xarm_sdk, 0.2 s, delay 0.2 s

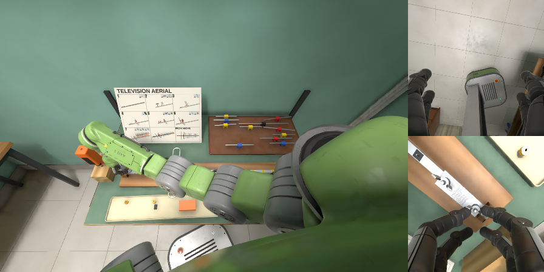R 522 166 77, 0 0 -100, -34 94 0, 13, tips 17 -14 147, 18 15 147, -18 13 147, -18 -13 147. L 19 541 134, 0 0 -100, 96 -28 0, 126, tips 18 74 147, 18 -74 147, -18 -74 147, -18 74 147. Base. Head -25 55. Camera 98 -27 760, 52 -24 -82, -42 -91 0
right.set_servo_cartesian([522.3, 166.4, 77.1, 180.0, 0.0, -160.2])
right.set_gripper_position(90)
right.move_thumb(17.3, -14.2, 146.7)
right.move_index(18.4, 15.1, 147.5)
right.move_middle(-18.4, 12.9, 146.9)
right.move_ring(-18.4, -12.8, 146.9)
left.set_servo_cartesian([19.5, 541.2, 134.2, -179.9, -0.1, 73.7])
left.set_gripper_position(850)
left.move_thumb(18.4, 74.0, 146.6)
left.move_index(18.4, -74.1, 146.5)
left.move_middle(-18.4, -74.1, 146.5)
left.move_ring(-18.4, 74.1, 146.5)
base.move(0.0, 0.0, 0.0)
head.move(-25.0, 55.1)

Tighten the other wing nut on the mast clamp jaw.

right.set_servo_cartesian([523.1, 158.7, 76.7, 180.1, -0.1, -182.6])
right.set_gripper_position(0)
right.move_thumb(20.3, -10.1, 145.7)
right.move_index(18.4, 10.1, 145.4)
right.move_middle(-18.4, 13.2, 147.0)
right.move_ring(-18.4, -12.7, 146.9)
